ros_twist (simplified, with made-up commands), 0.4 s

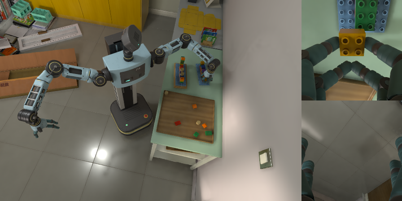R 215 -670 228, 0 0 -100, 0 100 0, 112, tips 19 -66 131, 19 66 131, -19 66 131, -19 -66 131. L 302 616 88, 0 -1 -100, 46 89 -1, 26, tips 19 21 130, 19 -21 131, -19 -6 127, -19 6 127. Base. Camera 844 -306 1358, -40 27 -88, 47 88 5

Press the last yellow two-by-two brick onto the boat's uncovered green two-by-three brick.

right_twist: {linear: {x: -0.001, y: 0.001, z: 0.001}, angular: {x: 0.00, y: 0.00, z: 0.00}}
right_gripper: {position: 0.112}
right_thumb: {thumb_x: 0.000, thumb_y: 0.000, thumb_z: 0.000}
right_index: {index_x: 0.000, index_y: 0.000, index_z: 0.000}
right_middle: {middle_x: 0.000, middle_y: 0.000, middle_z: 0.000}
right_ring: {ring_x: 0.000, ring_y: 0.000, ring_z: 0.000}
left_twist: {linear: {x: -0.012, y: 0.034, z: -0.027}, angular: {x: 0.00, y: 0.00, z: 0.00}}
left_gripper: {position: 0.011}
left_thumb: {thumb_x: 0.000, thumb_y: 0.006, thumb_z: 0.001}
left_index: {index_x: 0.000, index_y: -0.007, index_z: 0.003}
left_middle: {middle_x: 0.000, middle_y: -0.005, middle_z: 0.003}
left_ring: {ring_x: 0.000, ring_y: 0.005, ring_z: 0.003}
cmd_vel: {linear: {x: 0.000, y: 0.000}, angular: {z: 0.000}}
